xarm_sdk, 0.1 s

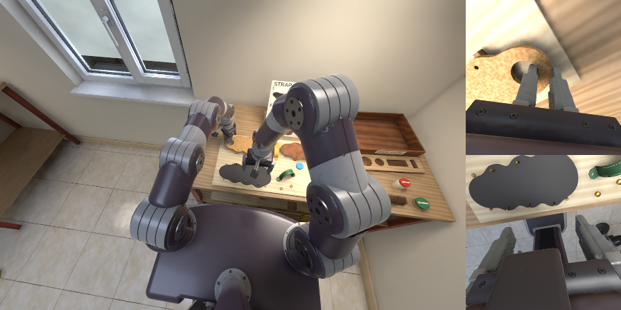R 348 -46 172, 0 0 -100, 0 -100 0, 94. L 582 117 39, 1 -1 -100, 70 71 0, 21. Base. Camera 10 9 846, 50 7 -86, 14 -99 0
right.set_servo_cartesian([348.1, -46.0, 172.0, 179.9, 0.1, 0.0])
right.set_gripper_position(850)
left.set_servo_cartesian([581.9, 116.8, 39.0, -179.9, 0.5, 135.2])
left.set_gripper_position(193)
base.move(0.0, 0.0, 0.0)

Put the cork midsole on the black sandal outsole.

right.set_servo_cartesian([348.2, -46.1, 171.9, 180.0, 0.1, 0.0])
left.set_servo_cartesian([580.1, 116.6, 46.8, -180.0, 0.7, 135.2])
left.set_gripper_position(0)
base.move(0.0, 0.1, 0.0)
